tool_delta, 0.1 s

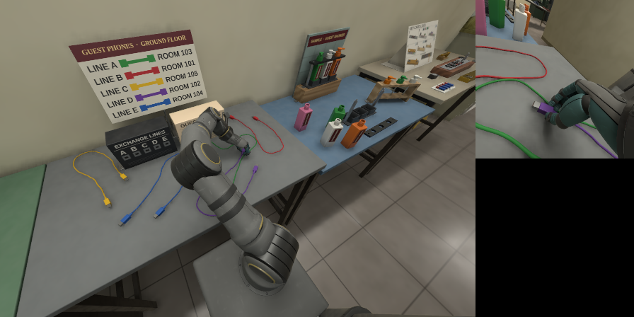R 23 564 541, 16 96 25, 85 0 -53, 9, tips 11 30 103, 18 52 105, 4 52 104. Base. Camera 579, 0 75 66, 100 0 0

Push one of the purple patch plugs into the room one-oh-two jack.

R500495491501500497491t504515494i499488495m500497499
